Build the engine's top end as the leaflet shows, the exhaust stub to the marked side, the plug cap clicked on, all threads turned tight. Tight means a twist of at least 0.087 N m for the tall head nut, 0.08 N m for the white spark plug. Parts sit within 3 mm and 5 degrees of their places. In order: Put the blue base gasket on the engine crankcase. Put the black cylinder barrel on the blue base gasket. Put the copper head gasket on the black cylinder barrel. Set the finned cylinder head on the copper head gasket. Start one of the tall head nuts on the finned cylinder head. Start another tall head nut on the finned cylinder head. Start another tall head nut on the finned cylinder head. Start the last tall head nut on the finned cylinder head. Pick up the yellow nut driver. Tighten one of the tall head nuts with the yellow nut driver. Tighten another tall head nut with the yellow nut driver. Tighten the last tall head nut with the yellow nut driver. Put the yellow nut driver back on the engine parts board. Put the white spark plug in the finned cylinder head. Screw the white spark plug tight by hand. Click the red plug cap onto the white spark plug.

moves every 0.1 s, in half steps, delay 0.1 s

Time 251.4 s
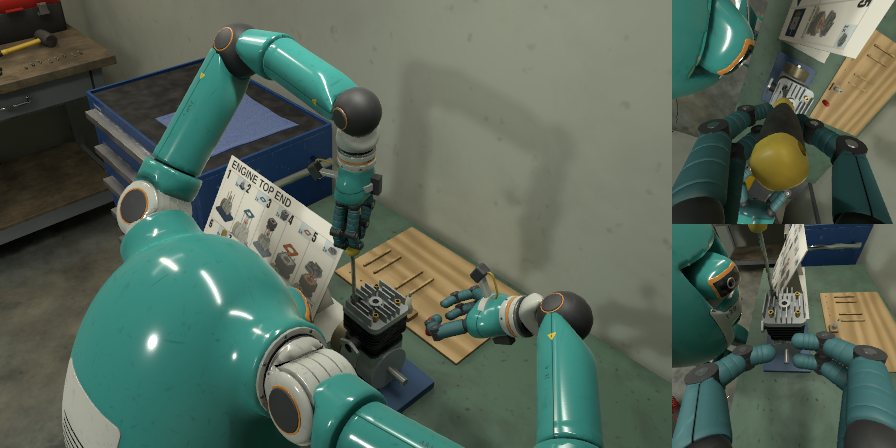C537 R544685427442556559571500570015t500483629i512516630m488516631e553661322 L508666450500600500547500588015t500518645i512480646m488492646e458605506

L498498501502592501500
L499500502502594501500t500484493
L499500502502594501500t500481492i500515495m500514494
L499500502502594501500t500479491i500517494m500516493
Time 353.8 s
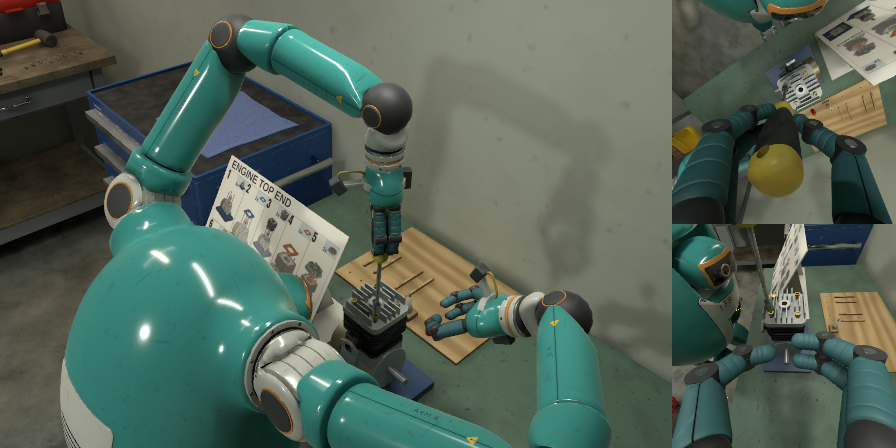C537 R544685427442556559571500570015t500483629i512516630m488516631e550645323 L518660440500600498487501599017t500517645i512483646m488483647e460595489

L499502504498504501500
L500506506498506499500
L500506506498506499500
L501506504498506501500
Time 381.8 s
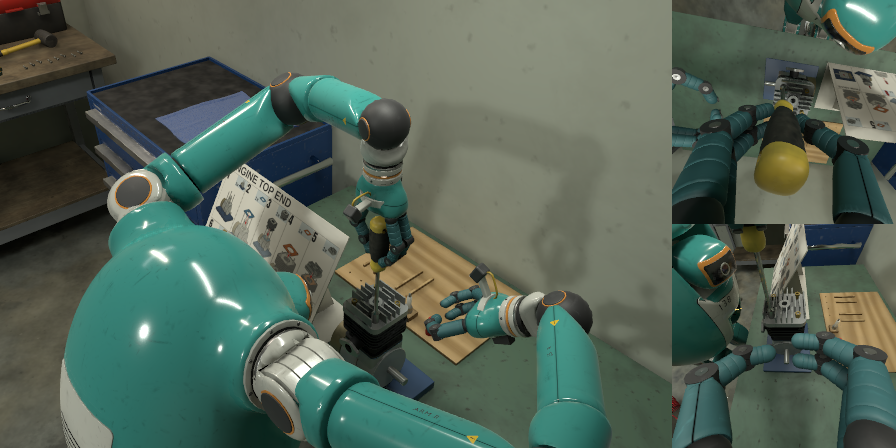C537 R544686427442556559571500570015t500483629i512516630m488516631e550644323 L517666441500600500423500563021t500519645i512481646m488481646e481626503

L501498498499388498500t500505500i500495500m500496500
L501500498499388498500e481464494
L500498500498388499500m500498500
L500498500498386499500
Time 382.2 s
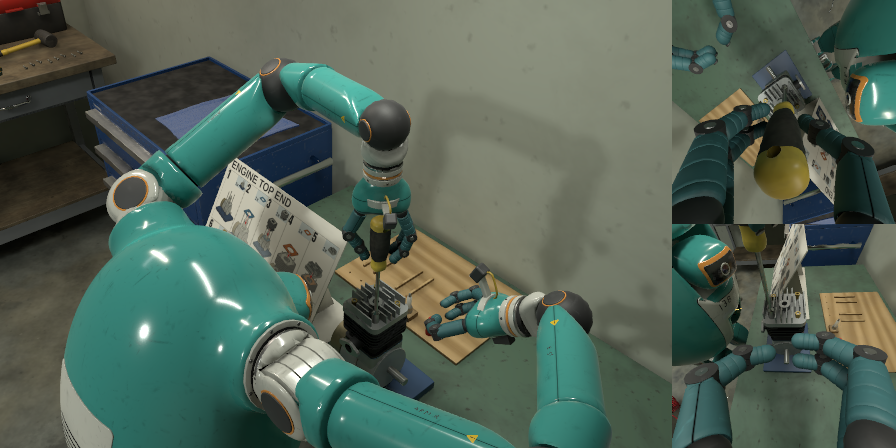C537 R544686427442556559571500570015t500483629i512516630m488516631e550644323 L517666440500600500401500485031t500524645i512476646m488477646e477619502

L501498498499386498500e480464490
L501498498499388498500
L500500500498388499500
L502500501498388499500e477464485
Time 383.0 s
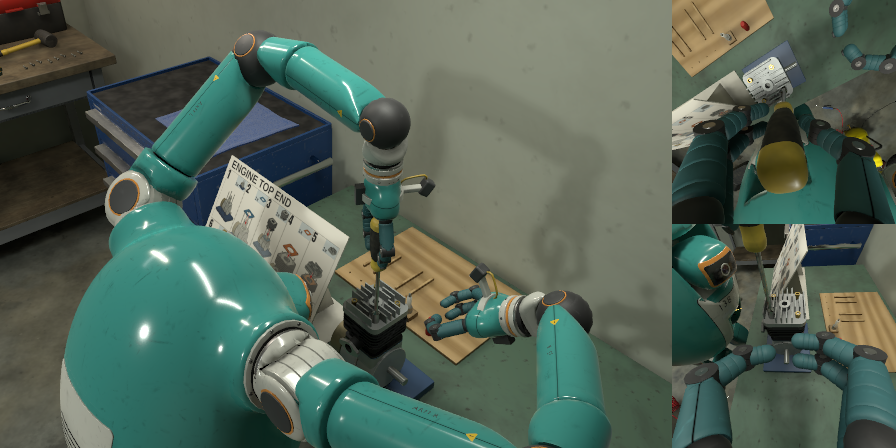C537 R544685427442556559571500570015t500483629i512516630m488516631e550644324 L517666440500600500524500403032t500525645i512476646m488476646e468604497

L501498498499388498500
L500500500498388499500e474466469
L500498500498388499500e480474475
L502498501498388499500e487486486
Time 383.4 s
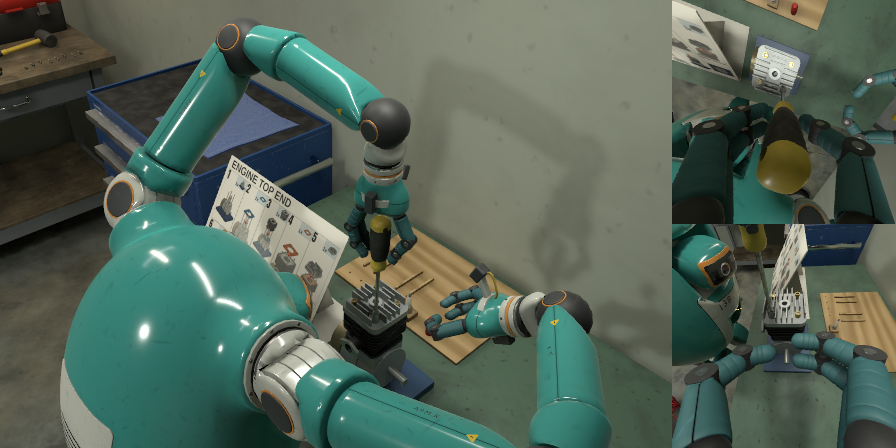C537 R544686427442556559571500570015t500483629i512516630m488516631e550644323 L518666440500600500588500452032t500525645i512476646m488476646e462597491

L501500502498388499500e495494494
L499502502498386499500e498500499
L500500500501386498500e501502502
L499500502500388500500e501502502
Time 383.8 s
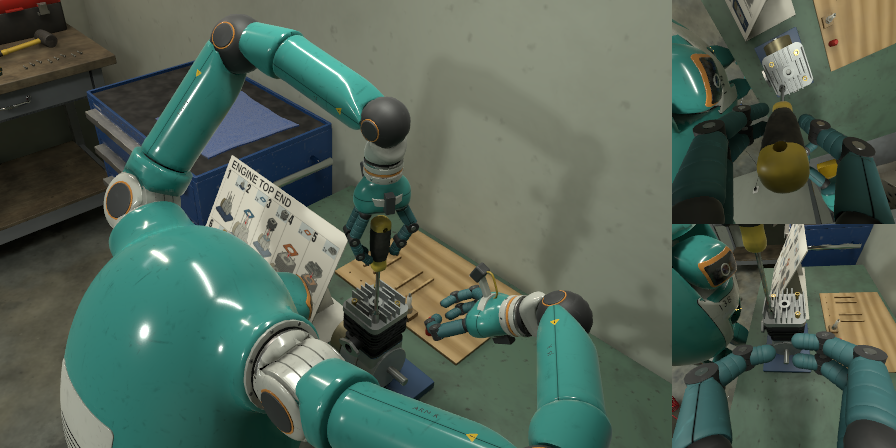C537 R544686427442556559571500570015t500483629i512516630m488516631e550644323 L518666441500600500594500533032t500525645i512476646m488476646e461595489

L500498500498388499500t500497500i500504500m500503500e497496497
L500500500498388499500t500496500m500504500e498498499
L498500499498388499500i500505500m500504500e500500500
L498500501498388499500t500496500i500505500m500504500e499502502
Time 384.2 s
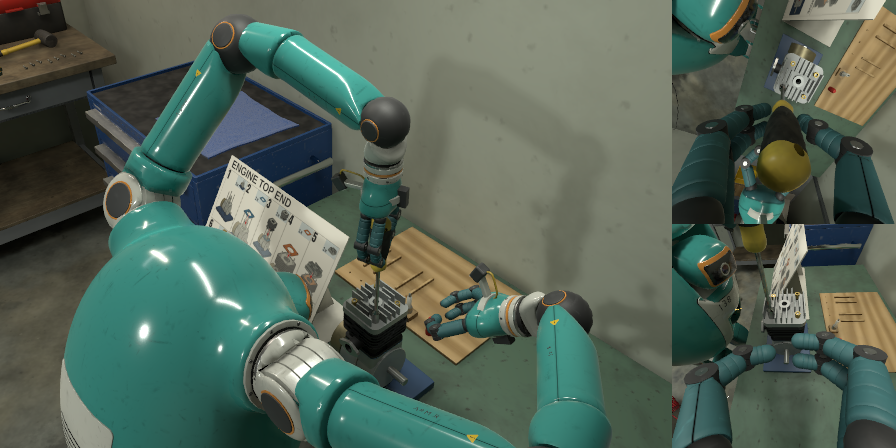C537 R544685427442556559571500570015t500483629i512516630m488516631e550644323 L518666441500600500539500592026t500522645i512479646m488479646e461595489

Re500502500 L498500501498394499500m500504500
L500500500498434499500t500496500i500505500m500504500
L501500498500476500500t500501500i500502500m500499500
Lt500492497i500505498m500506498
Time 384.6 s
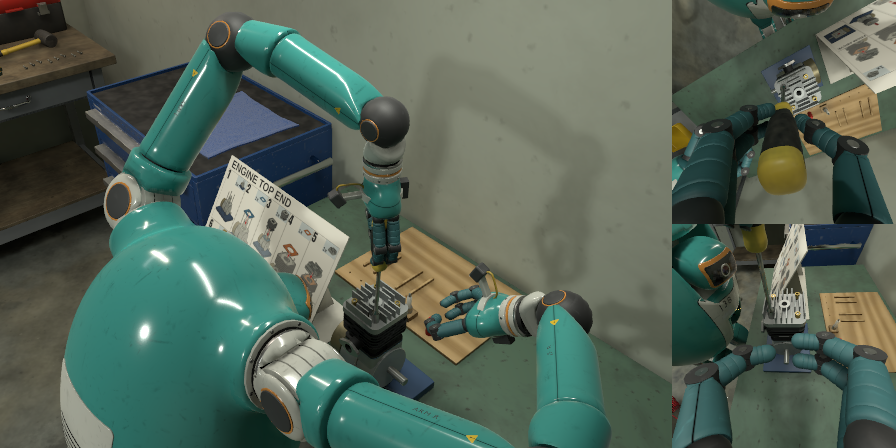C537 R544685427442556559571500570015t500483629i512516630m488516631e550644323 L517666441500600500480500598020t500520645i512483647m488482647e460594487

L500500500500502500500t500484493i500511495m500512495
Lt500483493i500512495m500513495
Lt500486494i500511496m500511496
Lm500511496
hold
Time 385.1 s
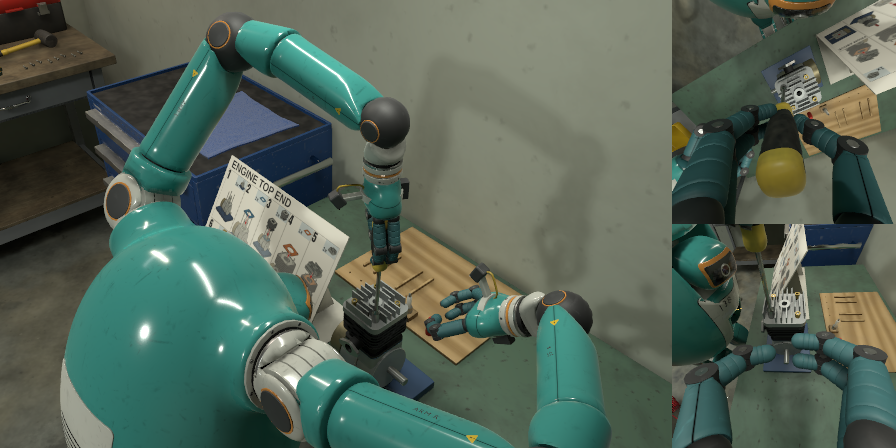C537 R544685427442556559571500570015t500483629i512516630m488516631e550644323 L517666440500600500481500598017t500518644i512484646m488483646e460594487

L501500502500506500500
L501500502502544501500
L500500500502584501500
L500500500502602501500t500485494i500512496m500512496
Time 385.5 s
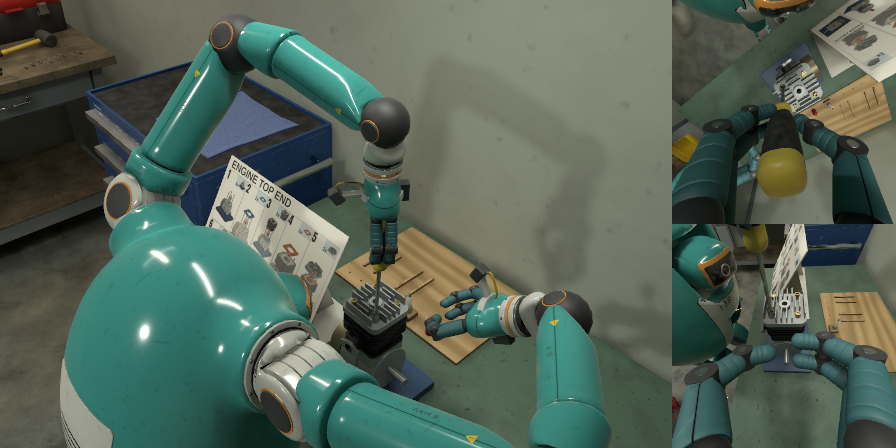C537 R544685427442556559571500570015t500483629i512516630m488516631e550644323 L518666441500600500502500600017t500518644i512484646m488483646e461595488

L502500501502606501500t500482493i500513495m500514495
L502500501502606501500t500480491i500515494m500516494
L500500500501606502500t500479491i500516494
L500500500501608502500m500517494
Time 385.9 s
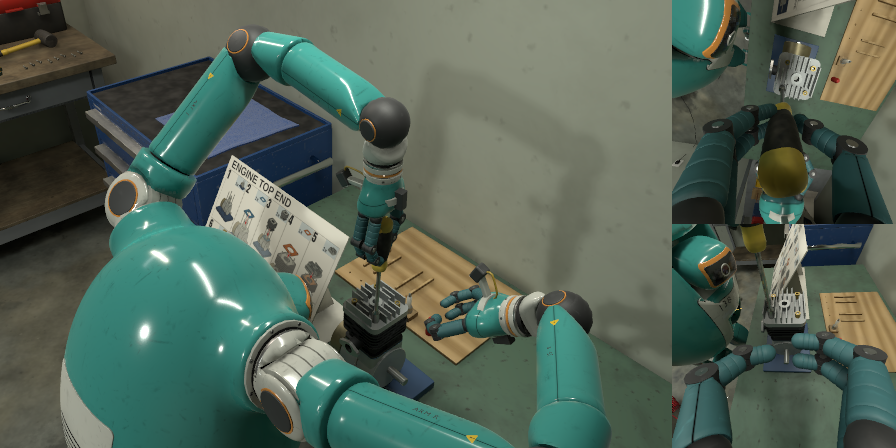C537 R544685427442556559571500570015t500483629i512516630m488516631e550644323 L518666441500600500572500569016t500517644i512484646m488483646e466601495

L501500498502608501500
L501502498502606501500
L501502498502606501500
L500502500502606501500
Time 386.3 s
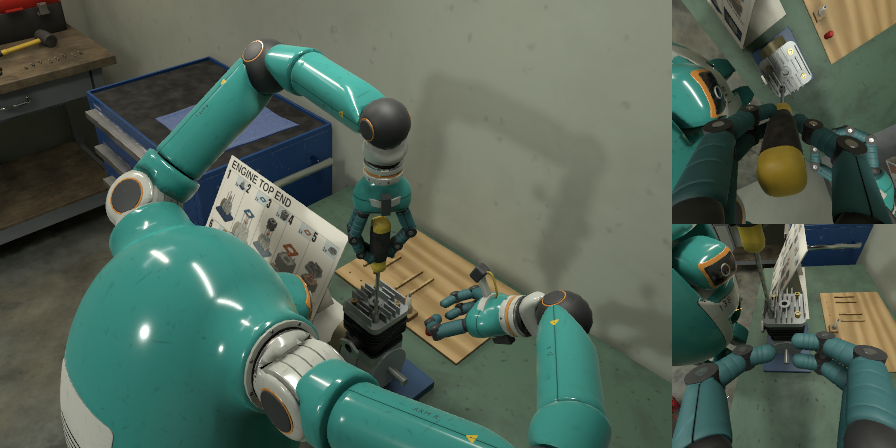C537 R544685427442556559571500570015t500483629i512516630m488516631e550644323 L518666440500600500600500497016t500517644i512484646m488483646e471609499

L500502500501606502500
L500502500501608502500
L501502498502608501500
L498502499502606501500e515526505
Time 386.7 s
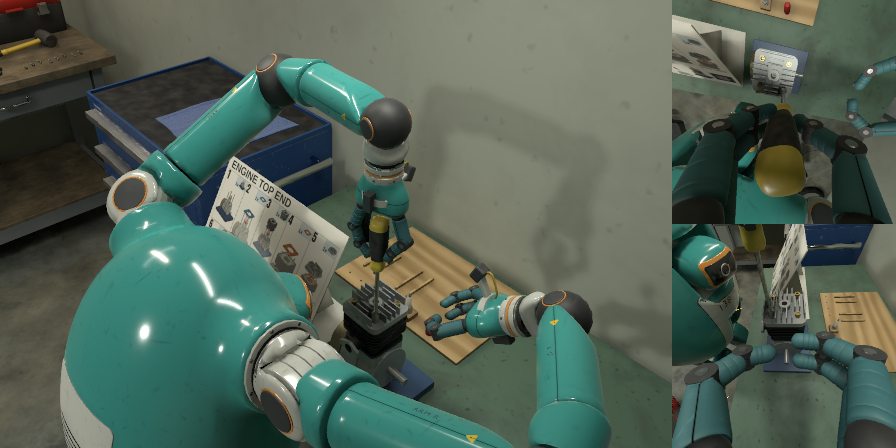C537 R544685427442556559571500570015t500483629i512516630m488516631e550644323 L518665440500600500575500434016t500517644i512484646m488483646e475616502

L498502499502606501500
L498502499501608502500
L500502500501604502500e506510500
L500502500502590501500
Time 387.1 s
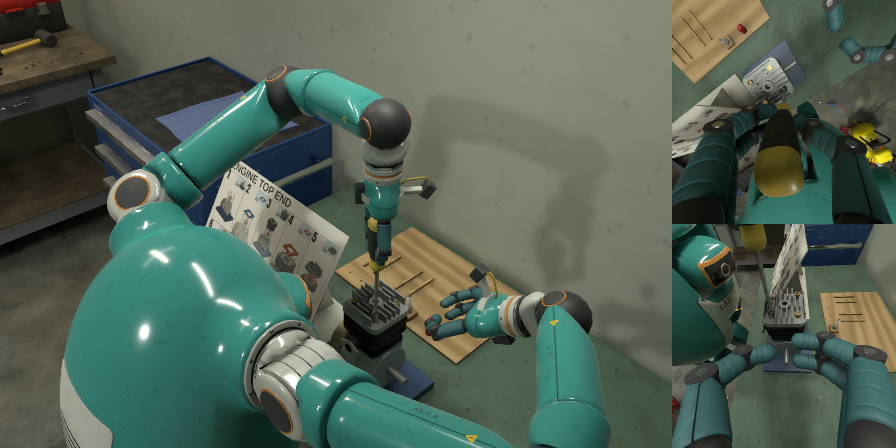C537 R544685427442556559571500570015t500483629i512516630m488516631e550644323 L517665440500600500496500400016t500517644i512484646m488483646e479622503

L498502499500578500500e500502500
L498502499499570502500e496492501
L499502502502568501500
L499502502502568501500e504506501
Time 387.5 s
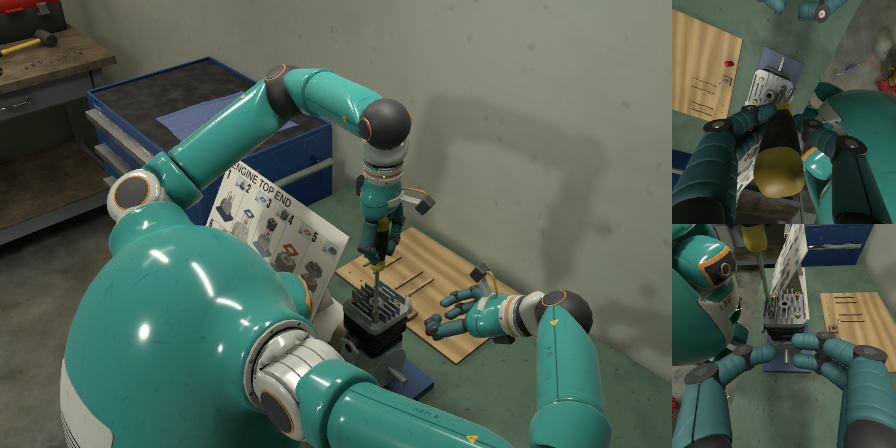C537 R544686427442556559571500570015t500483629i512516630m488516631e550644323 L517665440500600500443500418016t500517644i512484646m488483646e479622503

L500502500500568500500e498496499
L502502501499568502500
L500502500502568501500e504508501
L500502500502568501500e500500500
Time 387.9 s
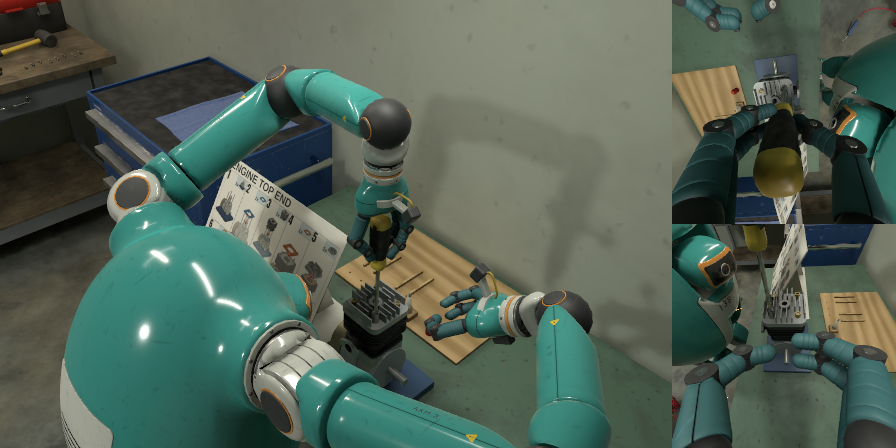C537 R544685427442556559571500570015t500483629i512516630m488516631e550644323 L517665440500600500413500450016t500517644i512484646m488483646e479622503

L499502502502568501500e494492500
L499502502499568502500
L500502500499568502500e499500502
L502502501500568500500e498494499
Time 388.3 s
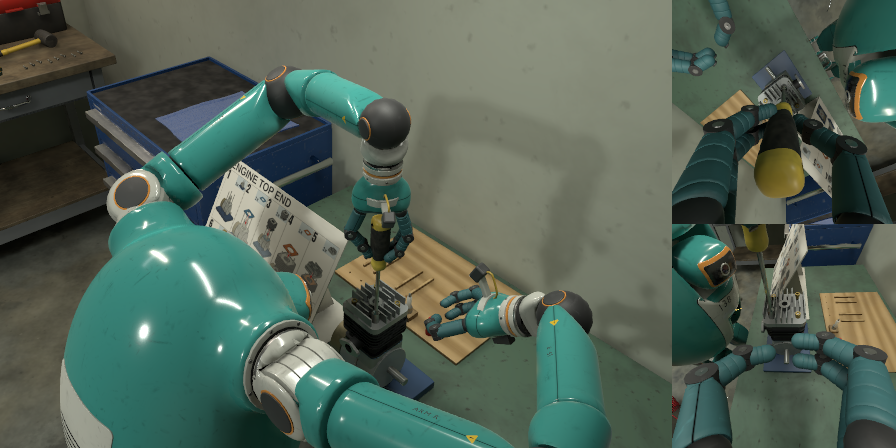C537 R544685427442556559571500570015t500483629i512516630m488516631e550644323 L517665440500600500400500505016t500517644i512484646m488483646e479623503

L500502500502568501500
L500502500502568501500
L500502500502568501500
L500502500500568500500
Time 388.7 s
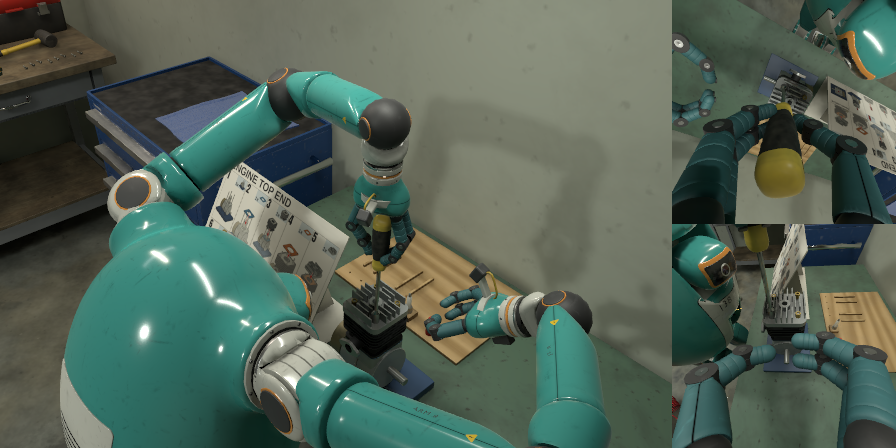C537 R544685427442556559571500570015t500483629i512516630m488516631e550644323 L517665440500600500415500553016t500517644i512484646m488483646e480624503

L499502502501562502500
L501502502501540502500e502506499
hold
L500502500500502500500
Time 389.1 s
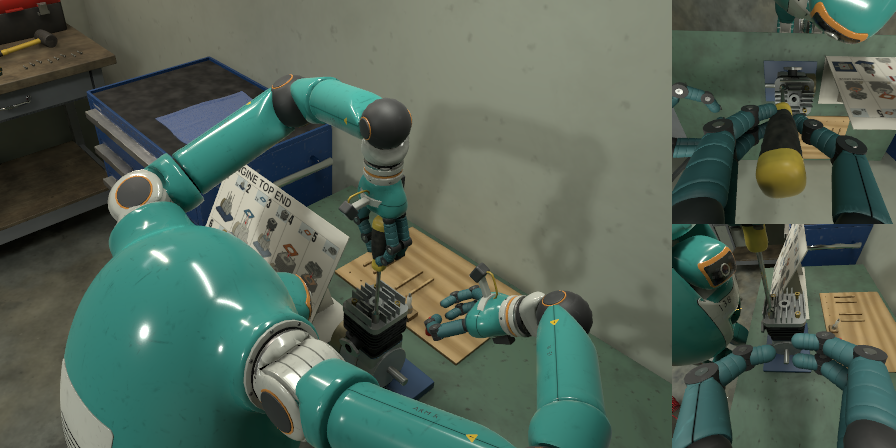C537 R544685427442556559571500570015t500483629i512516630m488516631e550644324 L517665441500600500439500580016t500517644i512484646m488483646e481627503

hold
L500500500
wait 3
L500502500t500483492i500514494m500515494
Lt500493497i500506498m500506498
L500502500500498500500t500501500i500499500m500499500
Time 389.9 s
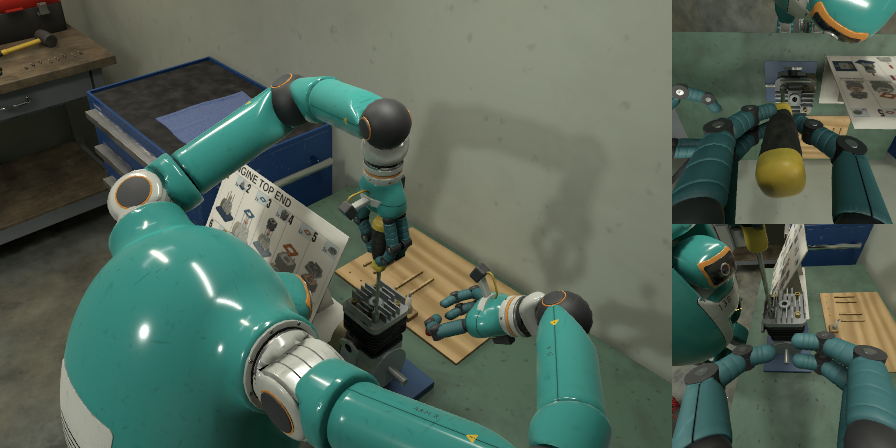C537 R544685427442556559571500570015t500483629i512516630m488516631e550644323 L517665440500600500439500580016t500517644i512484646m488483646e481627503

L500502500500492500500t500502500i500498500m500498500
L500502500500458500500t500502500i500497500m500497500
L500502500501420498500t500503500i500496500m500496500
L500500500499402498500t500505500i500494500m500496500
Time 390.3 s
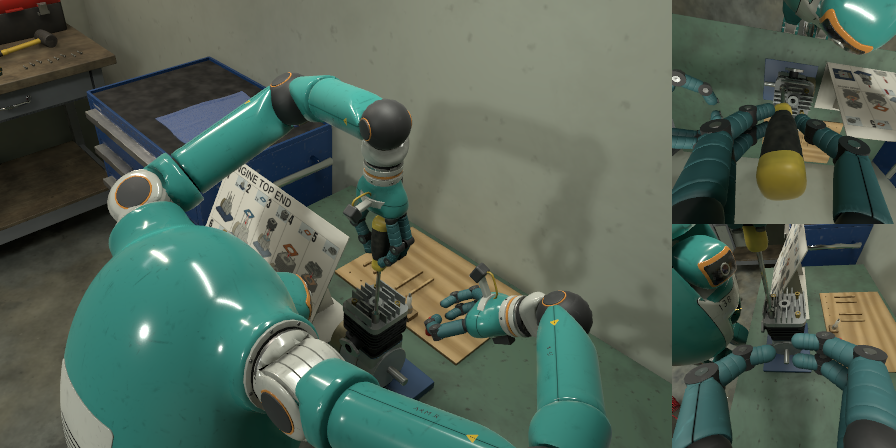C537 R544686427442556559571500570015t500483629i512516630m488516631e550644323 L517666440500600500424499565022t500520645i512482646m488480646e481626503

L500498500499398498500e482468499
L500498500498398499500m500498500
L501500498498398499500t500501500
L500500500498398499500t500501501e483470495
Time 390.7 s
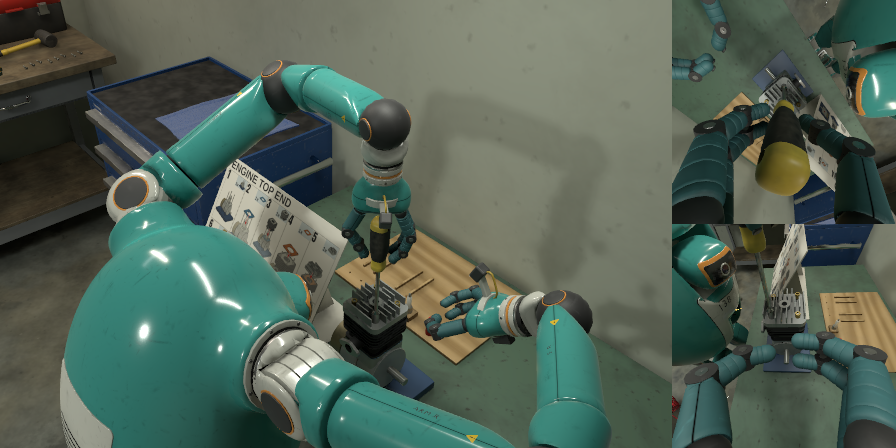C537 R544685427442556559571500570015t500483629i512516630m488516631e550644323 L517666440499600500400499496031t500524645i512477646m488477646e477620502

L500498500499400498500
L500498500499400498500
L501500498498398499500t500496500i500503500m500504500e480468490
L501500498498398499500t500495500i500504500
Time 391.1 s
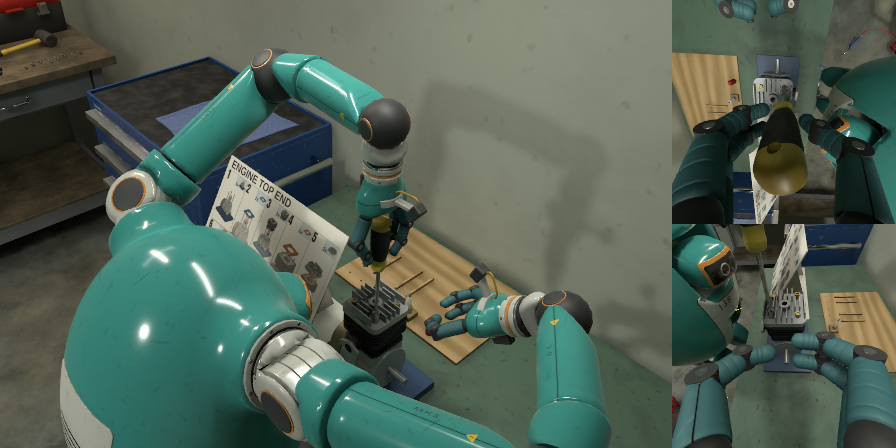C537 R544685427442556559571500570015t500483629i512516630m488516631e550644323 L517666440500600500430500429032t500525646i512476646m488476646e474614501

L500498500499400498500t500495500m500504500
L502500501499400498500t500495500i500504500m500504500
L502500501498406499500t500495500i500504500m500504500e480470482
L500500500500440500500t500500499i500499500m500504500
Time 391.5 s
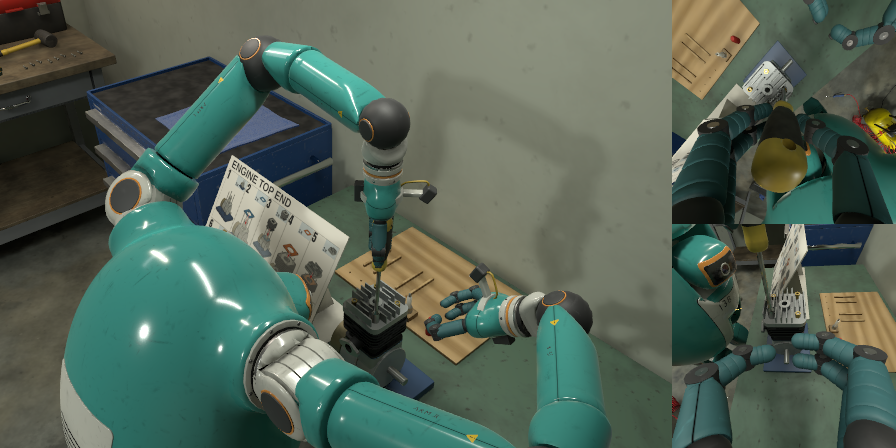C537 R544685427442556559571500570015t500483629i512516630m488516631e550644323 L518666440500600500496500400022t500520646i512480646m488481646e470607499

Lt500495498i500502499m500503499
Lt500486494i500509497m500509496
Lt500478490i500516494m500514494
Lt500477489i500518493m500516493
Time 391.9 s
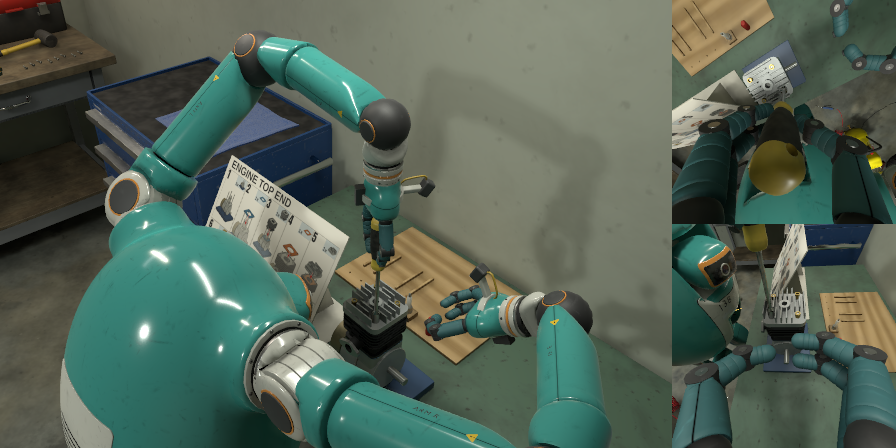C537 R544685427442556559571500570015t500483629i512516630m488516631e550644323 L518666440500600500514500401019t500518645i512481646m488483646e468604497

Lt500478490i500517494m500516494
Lt500479491
hold
L500498500500506500500
L500500500500530500500
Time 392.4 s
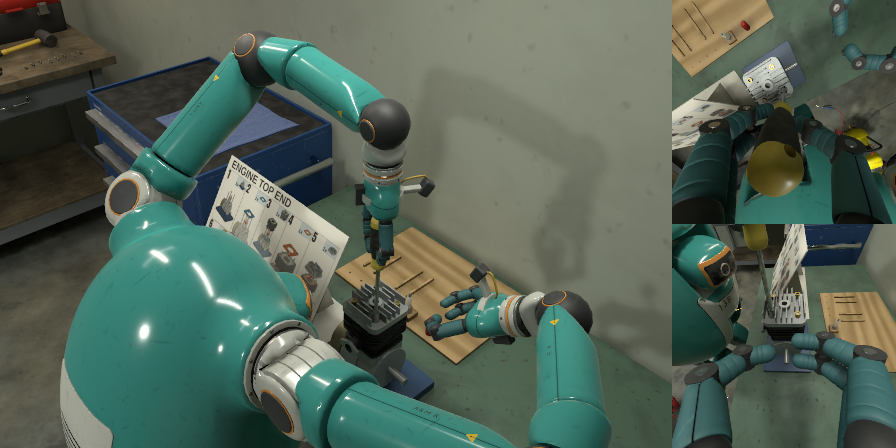C537 R544685427442556559571500570015t500483629i512516630m488516631e550644323 L517666440500600500513500401017t500516645i512481646m488483646e468604497

L500500500500554500500
L500500500499568502500
L500500500501570502500
L500500500502570501500
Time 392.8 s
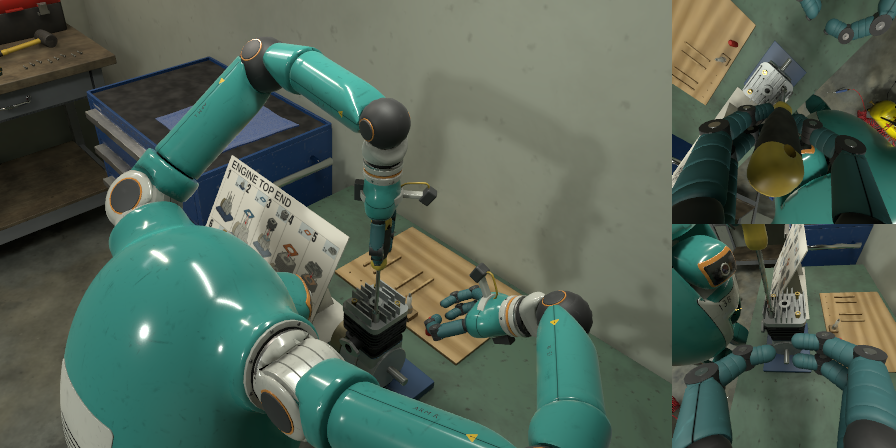C537 R544685427442556559571500570015t500483629i512516630m488516631e550644323 L517666440500600499474499404017t500516645i512481646m488483646e470608499

L500500500500568500500e510518507
L499500502500552500500
L500500500500490500500
hold
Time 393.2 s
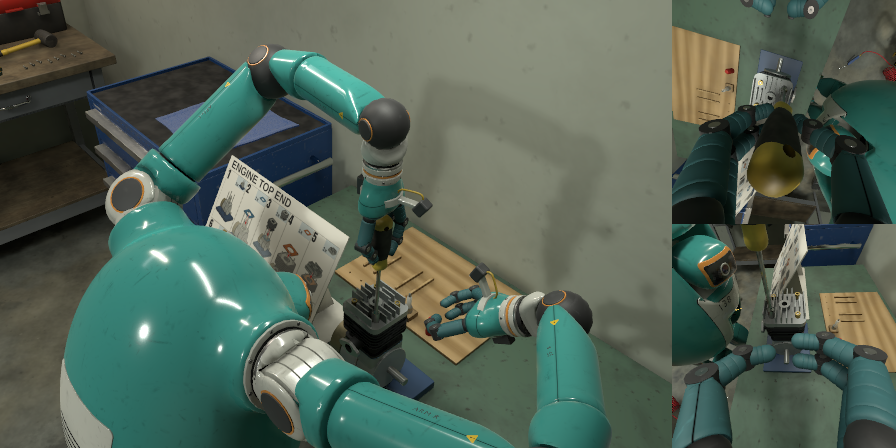C537 R544685427442556559571500570015t500483629i512516630m488516631e550644323 L517666440500600500439500421017t500517645i512481646m488484646e472612501

L500500500500486500500
L500500500
hold
L500500500500504500500
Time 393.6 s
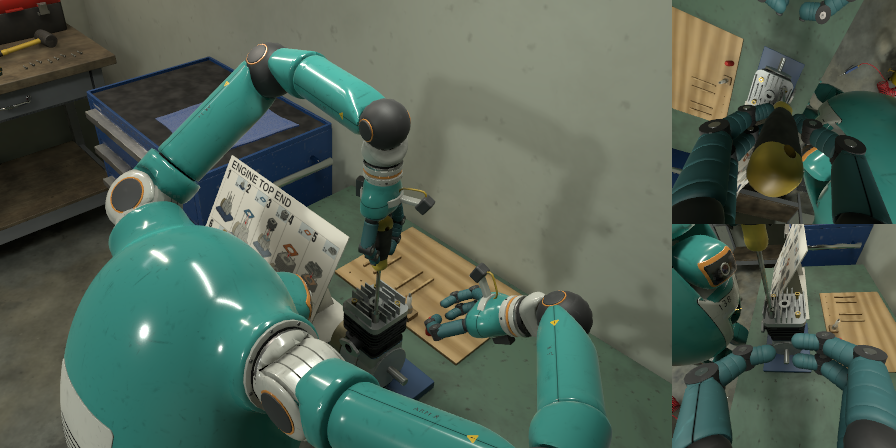C537 R544685427442556559571500570015t500483629i512516630m488516631e550644323 L517666440500600500449500414017t500516645i512481646m488483646e472611500

L500500500500516500500
L500500500500528500500
L500500500500534500500
L500500500502536501500
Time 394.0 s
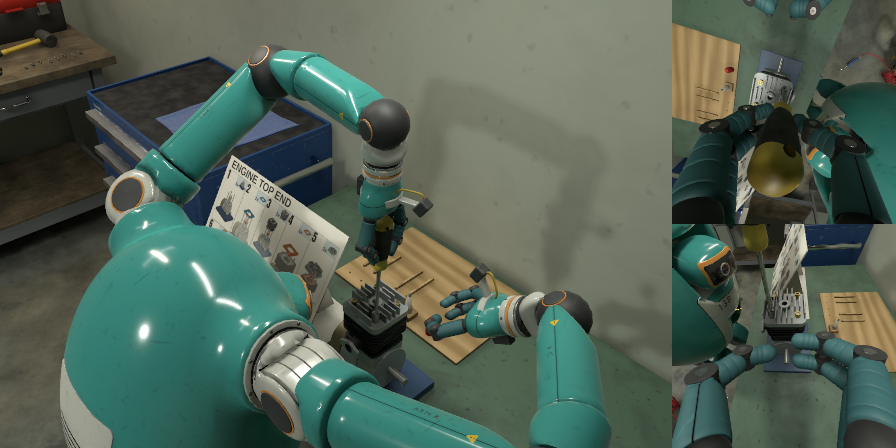C537 R544685427442556559571500570015t500483629i512516630m488516631e550644323 L517666440500600500438500422017t500517645i512481646m488484646e473612501

L499500502502538501500
L502500501498486499500
hold
hold
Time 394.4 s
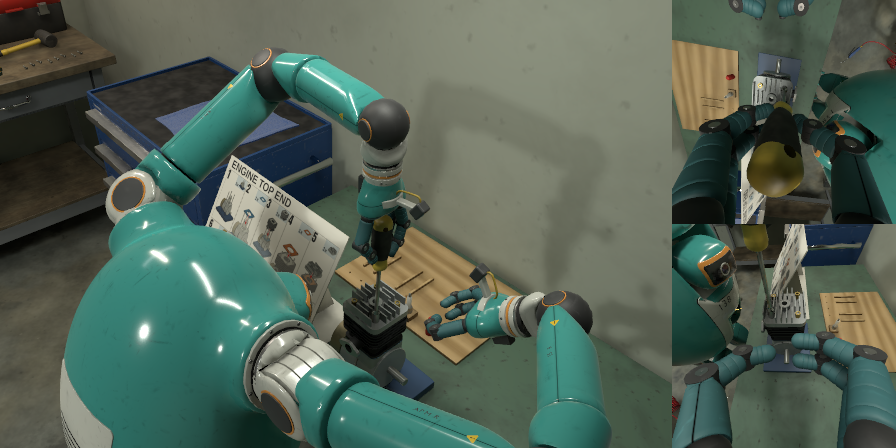C537 R544685427442556559571500570015t500483629i512516630m488516631e550644323 L517666440500600499434500424017t500517645i512481646m488484646e473613501

hold
hold
L498500499500516500500
L498500499502532501500
L500500500502538501500
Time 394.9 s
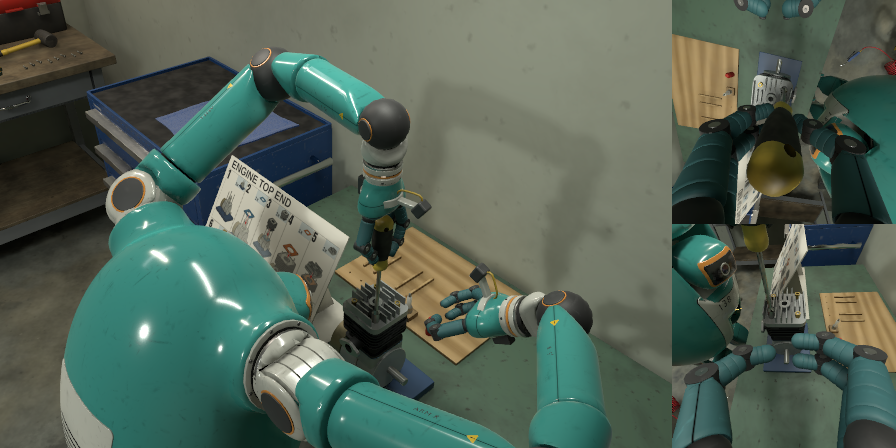C537 R544685427442556559571500570015t500483629i512516630m488516631e550644323 L517666440500600499432500427017t500517645i512481646m488484646e473614501

L502500501500538500500
L500500500500500500500
Li500518493
hold
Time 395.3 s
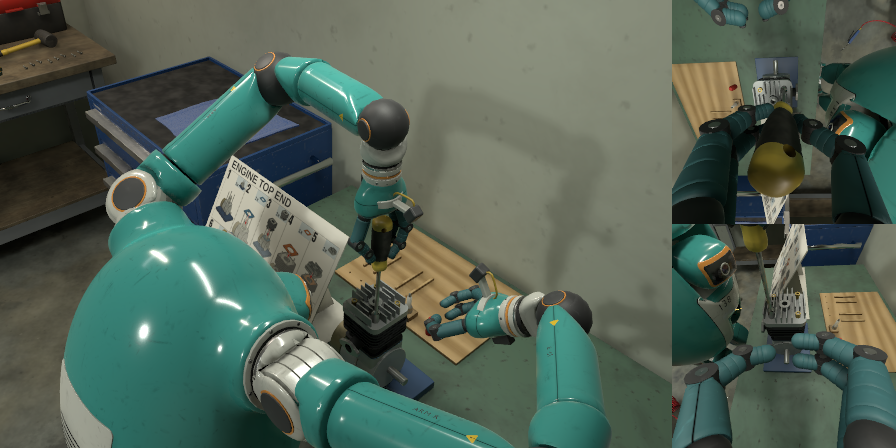C537 R544685427442556559571500570015t500483629i512516630m488516631e550644323 L517666440500600499420500440017t500517645i512481646m488484646e475615502

hold
hold
hold
L500500500500506500500
L500500500500510500500
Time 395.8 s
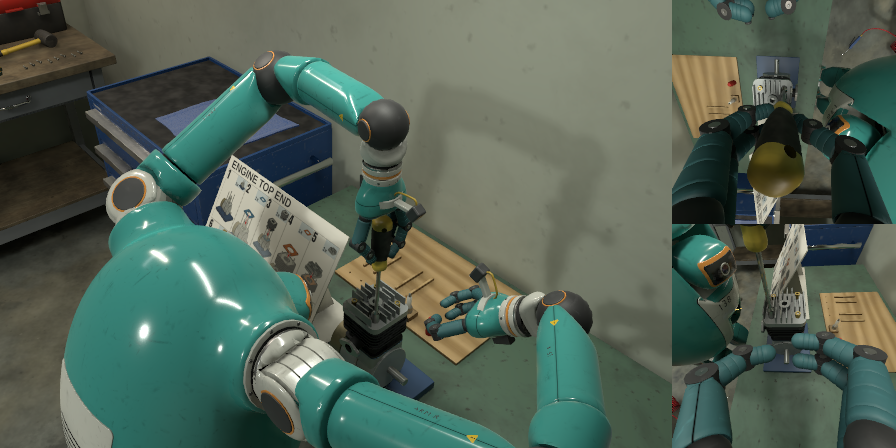C537 R544685427442556559571500570015t500483629i512516630m488516631e550644323 L517666440500600500422500437017t500517645i512481646m488484646e474615502

L500500500500512500500
L502500501500512500500
hold
hold
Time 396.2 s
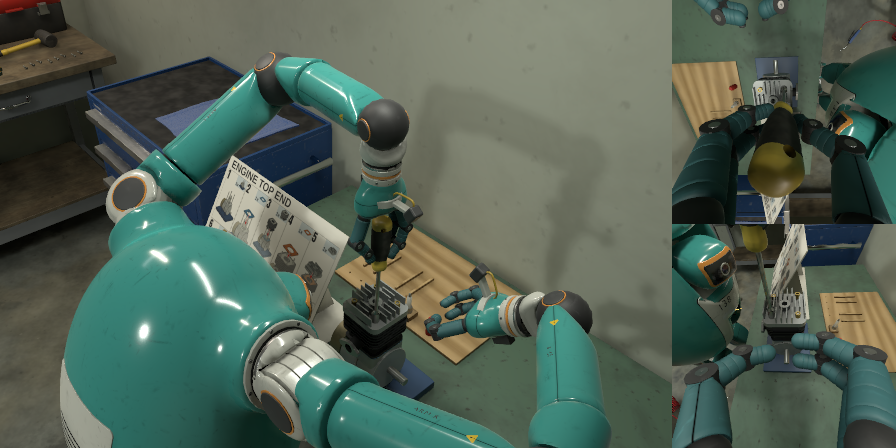C537 R544685427442556559571500570015t500483629i512516630m488516631e550644323 L517666440500600499418500443017t500517645i512481646m488484646e475616502

L500498500500496500500t500480491i500517494m500515494
L500492500500492500500t500482492i500516494m500514495
L500482500500492500500t500483493i500515495m500513495
L500470500500490500500
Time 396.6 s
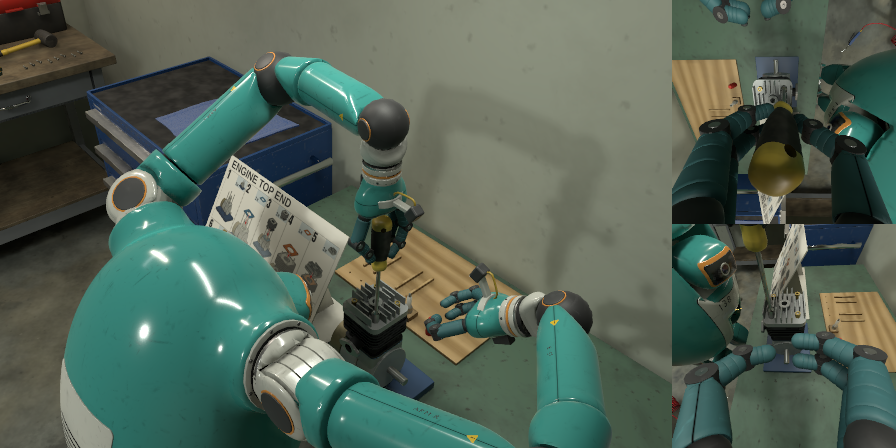C537 R544686427442556559571500570015t500483629i512516630m488516631e550644323 L517665440500600500420500440018t500517645i512481646m488484646e475616502

L501462504498470499500t500484493i500514495m500512495
L499470510498446499500
L499488516500422500500e475470499
L501496519500404500500i500513495e470466497
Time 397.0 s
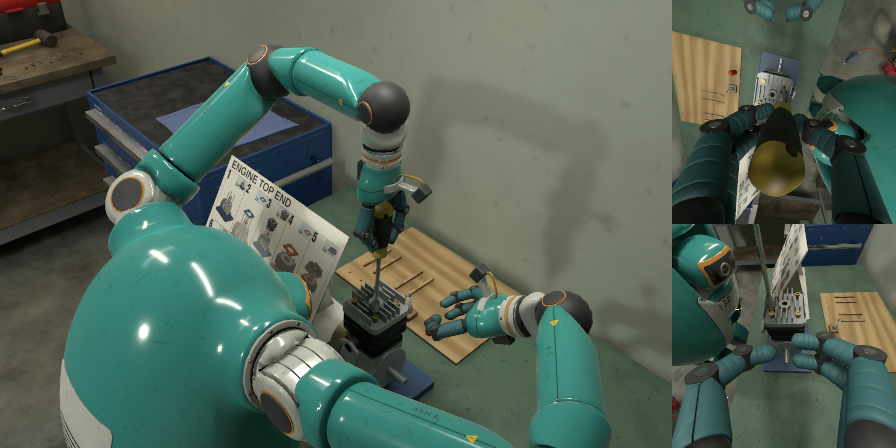C537 R544685427442556559571500570015t500483629i512516630m488516631e550644323 L517659441500600499441499419018t500517645i512482646m488484646e472612501

L501498519499396498500e471468498
L501500517499394498500e471472498
L501500517499394498500e473472494
L501500517498396499500e474472490
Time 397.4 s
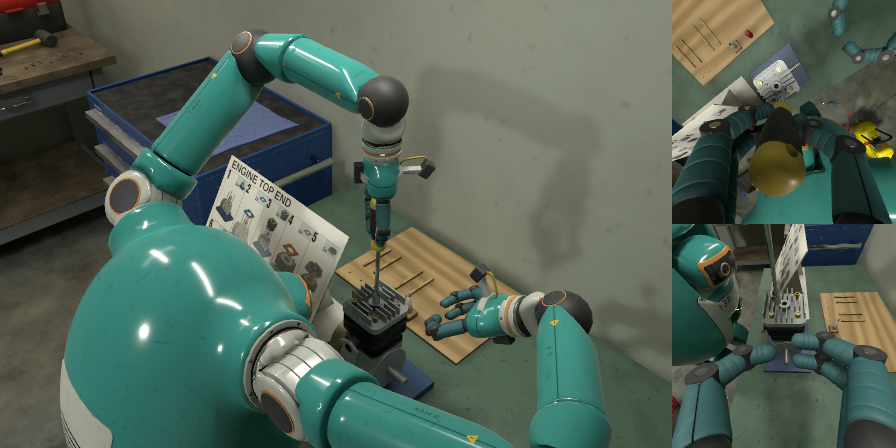C537 R544685427442556559571500570015t500483629i512516630m488516631e550644323 L518660445501600500514500401017t500517645i512482646m488484646e466605500

L501500517498396499500e474472488
L503500518498394499500e475472486
L503500518498394499500
L503500518500394500500
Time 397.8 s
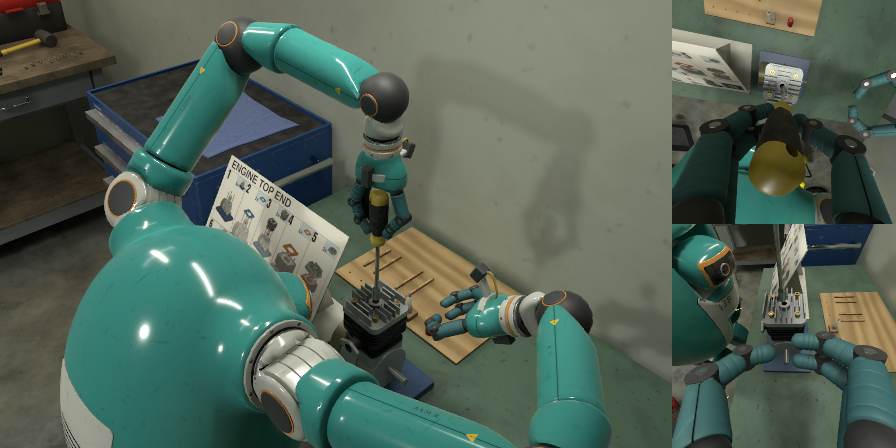C537 R544685427442556559571500570015t500483629i512516630m488516631e550644323 L518660449501600500579499439017t500517645i512482646m488484646e461599498

L501500517500394500500
L501498517499394498500t500485494m500511496
L503500518499394498500e486486492
L503500520500394500500e495498503
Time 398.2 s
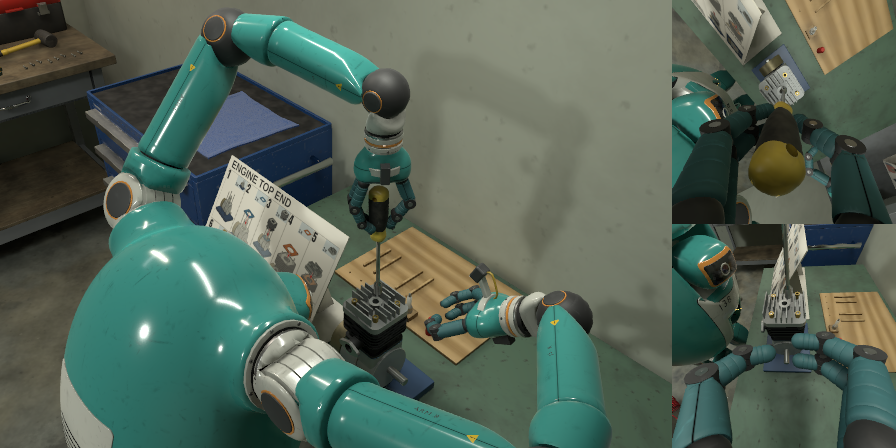C537 R544686427442556559571500570015t500483629i512516630m488516631e550644323 L519660452500600501600500504018t500517645i512482646m488484646e456594495

L504500520498394499500e500504508
L504502520498396499500e496502507
L501500519498398499500e496502507
L502498515500406500500e494496500
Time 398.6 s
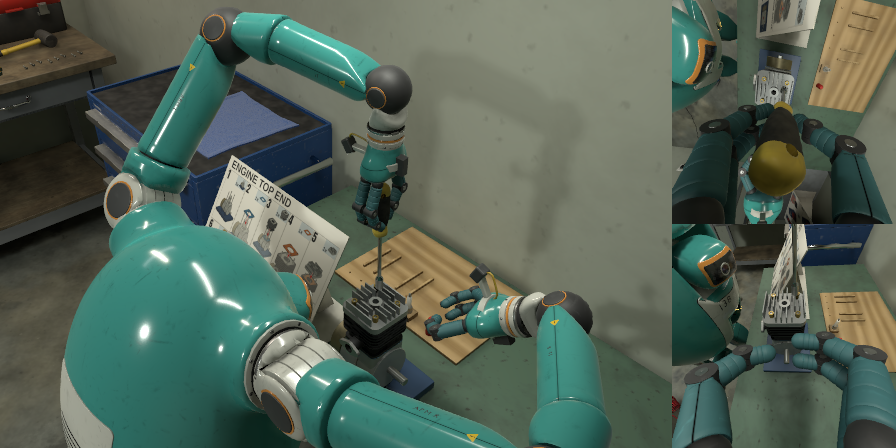C537 R544686427442556559571500570015t500483629i512516630m488516631e550644323 L519660457500600500561500579018t500517645i512482646m488484646e455594496

L500500513500430500500e495494496
L502500507500454500500e497496497
L501502504500478500500
hold
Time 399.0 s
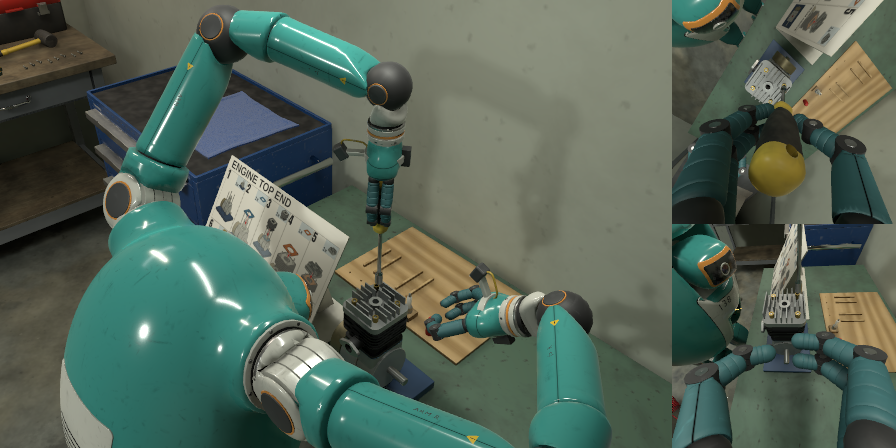C537 R544685427442556559571500570015t500483629i512516630m488516631e550644323 L520660459499600501519500598018t500517645i512482646m488484646e454594496

L500498500500500500500
hold
hold
L500500500500498500500
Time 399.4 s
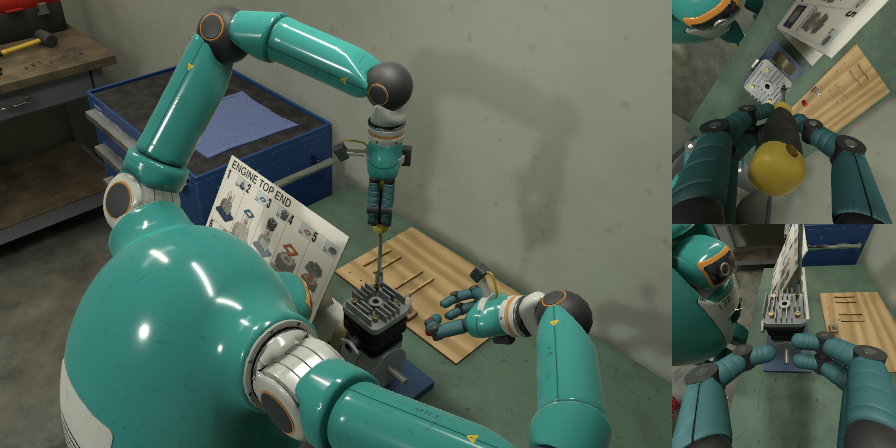C537 R544685427442556559571500570015t500483629i512516630m488516631e550644323 L520660460499600501518500598018t500517645i512482646m488484646e454594496

L499502502498498499500
L499502504498496501500
L498502506495494503500
L498504506495494503500
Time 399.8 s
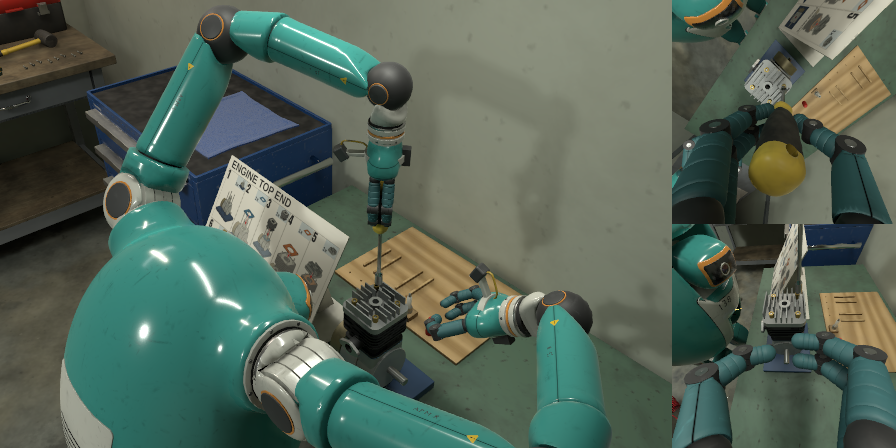C537 R544685427442556559571500570015t500483629i512516630m488516631e550644323 L520661460498600499516501599018t500517645i512482646m488484646e454594496

L498504506498496501500
L499504502
L500502500500498500500
hold
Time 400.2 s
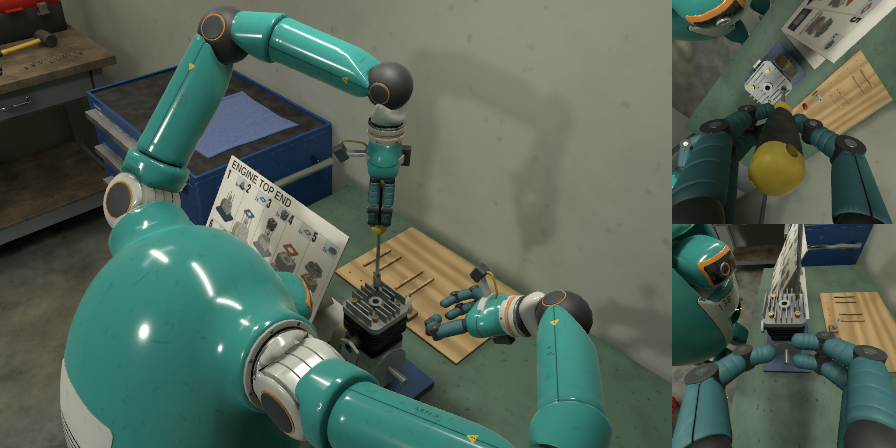C537 R544685427442556559571500570015t500483629i512516630m488516631e550644323 L519662461498600497514503599018t500517645i512482646m488484646e454594498

hold
L499502502
hold
hold
L500500500
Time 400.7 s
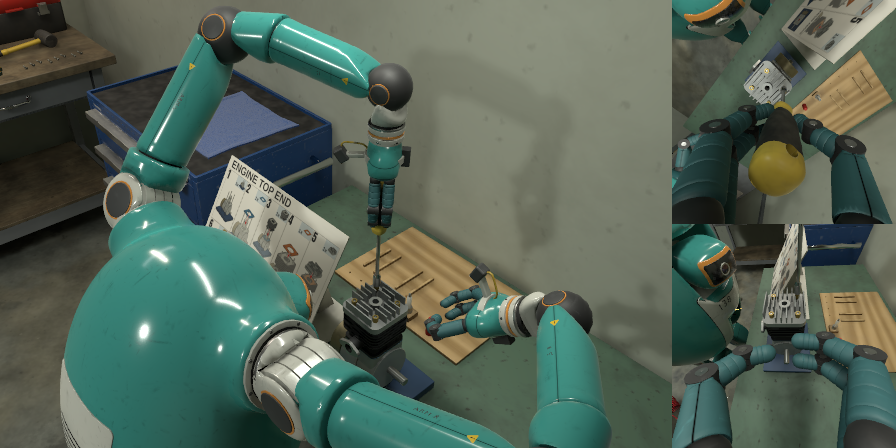C537 R544685427442556559571500570015t500483629i512516630m488516631e550644323 L519662461498600497513503599018t500517645i512482646m488484646e454595498

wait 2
L500502500
hold
L500504500
hold
L500502500
